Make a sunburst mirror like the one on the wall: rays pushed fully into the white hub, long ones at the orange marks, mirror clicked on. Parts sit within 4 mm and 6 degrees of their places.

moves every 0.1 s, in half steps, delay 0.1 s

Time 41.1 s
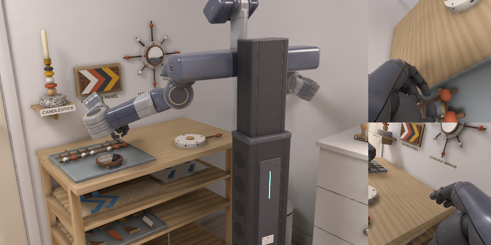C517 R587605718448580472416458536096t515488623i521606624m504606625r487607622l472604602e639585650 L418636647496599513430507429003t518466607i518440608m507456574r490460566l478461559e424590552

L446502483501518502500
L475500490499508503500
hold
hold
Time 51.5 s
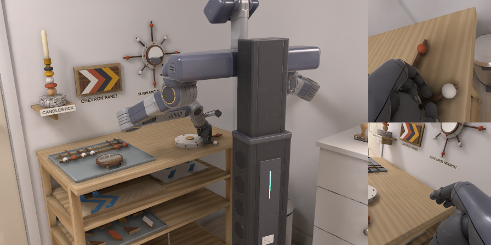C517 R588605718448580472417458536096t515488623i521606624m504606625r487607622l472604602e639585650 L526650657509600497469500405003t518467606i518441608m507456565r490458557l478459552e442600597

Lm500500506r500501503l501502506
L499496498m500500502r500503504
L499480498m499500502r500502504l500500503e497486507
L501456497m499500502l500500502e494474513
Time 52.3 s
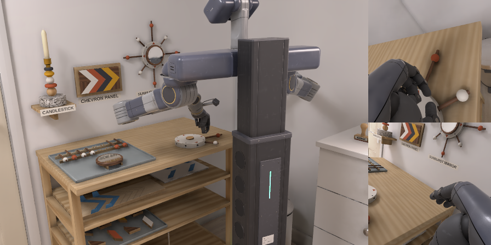C517 R588605718447580472417458536096t515488623i521606624m504606625r487607622l472604602e639585650 L522635656508600497468500405002t518466606i518440608m506457574r490460565l478461559e439593598

L391488476499514506500e442476411
L382500477499516506500e446478399
L379504476502516506500e455476395
L379504476502516506500
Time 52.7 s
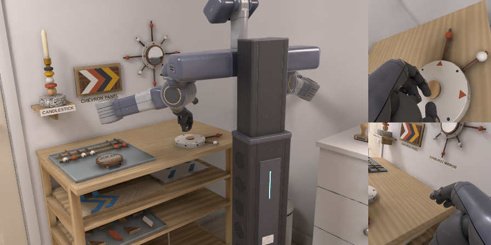C517 R587605718448580472417458536096t515488623i521606624m504606625r487607622l472604602e639585650 L498633651504600497458499409002t518465606i518440608m506457574r490460566l478461559e427587580

L381504475500516507500
L382504477502516506500
L382504477502516506500
L379504476502518506500e501498442
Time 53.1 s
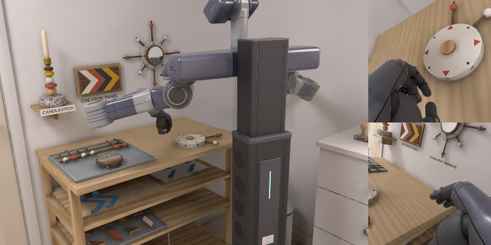C517 R587605718448580472417458536096t515488623i521606624m504606625r487607622l472604602e639585650 L471634647499600498448498415002t518465606i518440608m506457574r490460566l478461559e422584559

L379504476503518508500e503498453
L381504475503516508500e504502466
L382504477502516506500e504504476
L382504477502518506500e502504489
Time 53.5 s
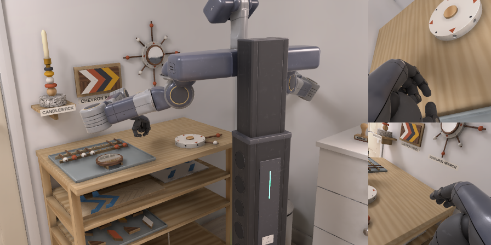C517 R587605718448580472416458536096t515488623i521606624m504606625r487607622l472604602e639585650 L444635642495600500438496422002t518465606i518440608m506457574r490460566l478461559e423584547

L382504477503518508500e501500497
L382504477503516508500e498498508
L381504475503516508500e497496517
L381504475503516508500e494490528
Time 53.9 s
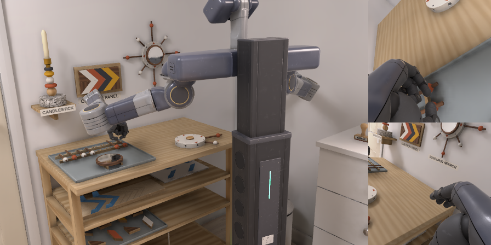C517 R587605718448580472416458536096t515488623i521606624m504606625r487607622l472604602e639585650 L418636637490599503429495430002t518465606i518440608m506457574r490460566l478461559e423585545

L385504477503516508500e491486542
L393504479503516505500e494486549
L419502482502512503500e496488545
L452500488501506504500e496488531
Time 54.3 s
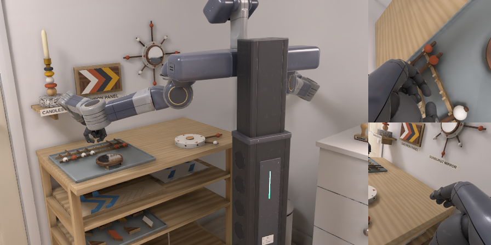C517 R587605718448580472416458536096t515488623i521606624m504606625r487607622l472604602e639585650 L394637632488599507421494439002t518466606i518440608m506457574r490460566l478461559e422583553

L477500494
hold
hold
hold
